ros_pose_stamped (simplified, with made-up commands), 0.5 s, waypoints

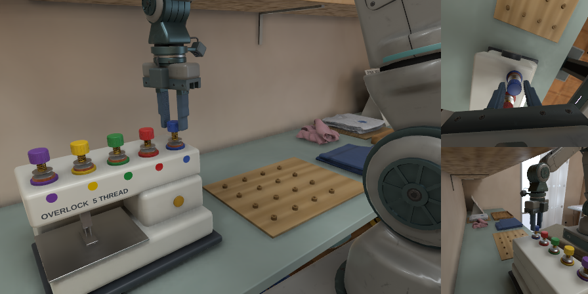R 511 82 259, 0 1 -100, -90 -43 0, 36. Base. Camera -44 329 418, 79 -51 -34, -55 -83 -2
pose: {position: {x: 0.5110, y: 0.0818, z: 0.2585}, orientation: {x: -0.845, y: 0.534, z: 0.002, w: 0.002}}
gripper: {position: 0.0358}
base: {forward: 0.0000, left: 0.0000, turn_left: 0.000}

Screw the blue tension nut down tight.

pose: {position: {x: 0.5112, y: 0.0825, z: 0.2583}, orientation: {x: -0.845, y: 0.535, z: 0.001, w: 0.003}}
gripper: {position: 0.0178}
base: {forward: -0.0001, left: 0.0000, turn_left: 0.000}
